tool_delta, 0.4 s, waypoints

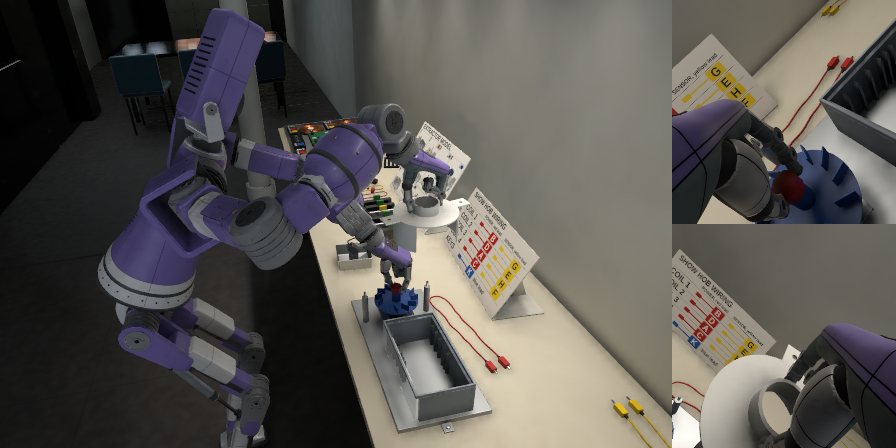R 159 470 896, 1 100 0, 94 -1 35, 33, tips 15 14 124, 15 80 125, 7 45 63, -10 43 56. L 111 771 1011, 0 100 0, -99 0 10, 4, tips 2 -33 124, 28 -59 126, 7 -45 70, -10 -42 62. Base. Camera 883, -3 49 87, 100 6 0

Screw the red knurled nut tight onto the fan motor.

R500501499500500500485t501518497i502482497m500500500r500500500 L499500500501501500507t501506500i500494500m500500499r500500499 B500500500
